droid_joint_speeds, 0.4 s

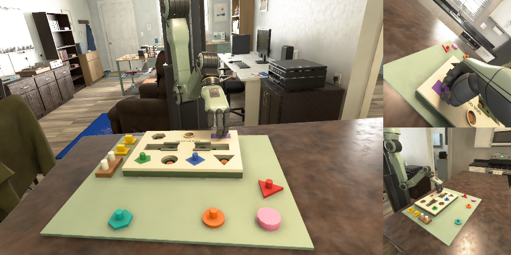R joints -30 -2 133 -11 -95 14, 460 198 63, 0 0 -100, 98 21 0, 9, tips 20 40 149, 31 68 150, 8 69 150, -14 52 67. Torso joints 703. Base. Camera 1224 211 426, -90 -14 -41, -12 99 -7

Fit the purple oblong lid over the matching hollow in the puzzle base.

[-0.01, 0.01, 0.00, -0.02, -0.02, 0.02, 0.89, 0.000, -0.010, 0.001, 0.001, 0.011, 0.001, 0.000, 0.007, 0.000, 0.000, 0.000, 0.000, 0.000, 0.000, 0.000, 0.000]
